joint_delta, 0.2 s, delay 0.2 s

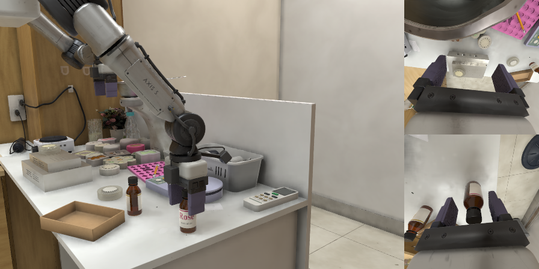R joints -7 65 -38 63 83 -40 -16, 232 -648 65, 0 0 -100, 0 -100 0, 64. L joints 50 13 -89 113 50 -98 97, 308 -39 279, 0 0 -100, 0 -100 0, 94. Torso joints 561. Camera -186 -1260 364, 60 78 -19, 79 -61 -2

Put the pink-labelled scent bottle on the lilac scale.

R511480498472494501485486
